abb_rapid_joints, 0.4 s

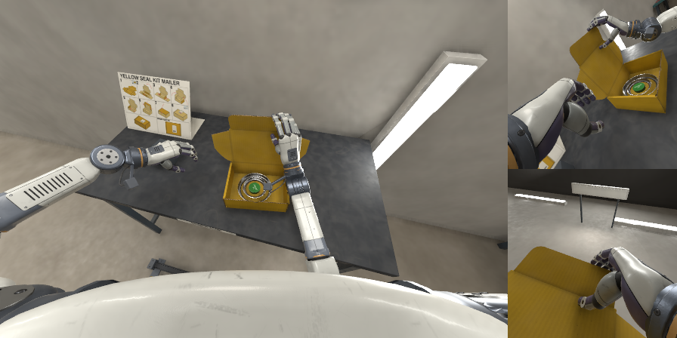R joints 2 -3 -10 97 -18 31 19, 588 -70 299, 94 33 5, -5 -1 100, 75, tips 15 2 124, 22 92 125, 4 91 126, -13 91 122, -28 93 108. L joints 30 73 -47 110 116 -28 -53, 501 240 203, 25 -35 -91, -52 74 -42, 46, tips 15 -16 125, 21 -77 125, 4 -77 125, -13 -78 121, -27 -80 109. Torso joints 845. Base. Head 0 54. Camera 122 1 688, 59 0 -81, 0 -100 0
T_ROB_R: MoveAbsJ [2.1,-3.1,-10.1,97.5,-17.5,31.2,19.0], vmax, fine, tool0;
T_ROB_R: g_MoveTo 74.8;
T_ROB_R: Set_thumb [15.3,1.9,124.0];
T_ROB_R: Set_index [21.5,92.3,125.1];
T_ROB_R: Set_middle [3.9,91.2,125.9];
T_ROB_R: Set_ring [-13.0,90.7,121.8];
T_ROB_R: Set_little [-28.2,93.1,107.9];
T_ROB_L: MoveAbsJ [29.5,73.3,-46.9,110.4,116.3,-27.7,-53.2], vmax, fine, tool0;
T_ROB_L: g_MoveTo 46.4;
T_ROB_L: Set_thumb [14.9,-15.8,124.8];
T_ROB_L: Set_index [21.1,-77.2,125.2];
T_ROB_L: Set_middle [3.8,-77.2,124.7];
T_ROB_L: Set_ring [-12.5,-78.0,121.4];
T_ROB_L: Set_little [-27.2,-80.2,109.1];
Set_torso [845.3];
Set_base [0.0,0.0,0.0];
Set_head [0.1,53.7];

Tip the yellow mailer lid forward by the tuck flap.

T_ROB_R: MoveAbsJ [-7.6,-0.5,-14.1,105.7,-12.2,26.1,12.0], vmax, fine, tool0;
T_ROB_R: g_MoveTo 57.1;
T_ROB_R: Set_thumb [14.5,5.4,124.2];
T_ROB_R: Set_index [20.7,85.3,125.3];
T_ROB_R: Set_middle [3.8,88.6,124.9];
T_ROB_R: Set_ring [-12.9,90.6,121.8];
T_ROB_R: Set_little [-27.7,88.2,109.4];
T_ROB_L: MoveAbsJ [29.7,72.8,-46.8,109.6,116.6,-28.2,-53.5], vmax, fine, tool0;
T_ROB_L: Set_thumb [15.0,-15.9,124.8];
T_ROB_L: Set_index [21.0,-76.9,125.3];
T_ROB_L: Set_little [-27.3,-80.4,109.1];
Set_torso [844.2];
Set_base [0.0,-0.2,0.0];
Set_head [0.2,53.7];
